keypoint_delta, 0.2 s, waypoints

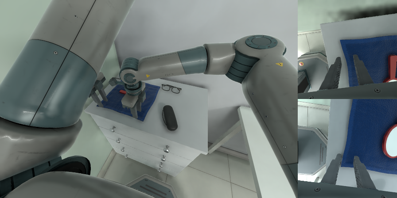R -62 465 335, -1 100 6, 37 -5 93, 34. L -259 464 407, 3 100 6, 33 -6 94, 33. Base. Camera 1353, 0 73 68, 100 0 0

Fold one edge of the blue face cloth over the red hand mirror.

R499501497501499498501500498 L499501500502501501502500500 B500500500
